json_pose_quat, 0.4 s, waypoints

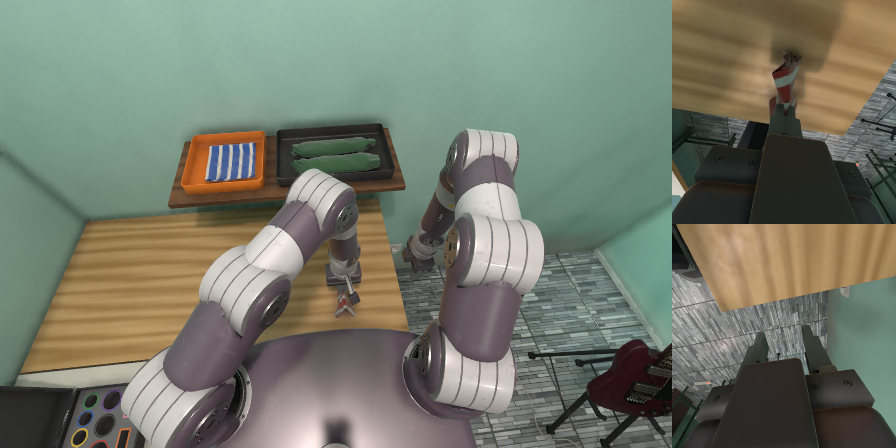R 377 -280 914, 4 -1 -100, 100 0 4, 50. L 347 -61 887, 0 1 -100, 1 -100 -1, 3. Base. Head -6 56. Camera 14 -9 1731, 55 -6 -83, -10 -99 0
{"right": {"position": [0.377, -0.280, 0.914], "rotation": [0.016, 0.708, 0.706, 0.009], "gripper": 0.050}, "left": {"position": [0.347, -0.061, 0.887], "rotation": [0.003, -1.000, -0.007, 0.001], "gripper": 0.003}, "base": [0.000, 0.000, 0.000], "head": [-0.101, 0.978]}

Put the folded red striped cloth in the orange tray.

{"left": {"position": [0.347, -0.062, 0.907], "rotation": [0.003, -1.000, -0.007, 0.002], "gripper": 0.001}, "base": [0.000, 0.000, -0.001], "head": [-0.099, 0.978]}
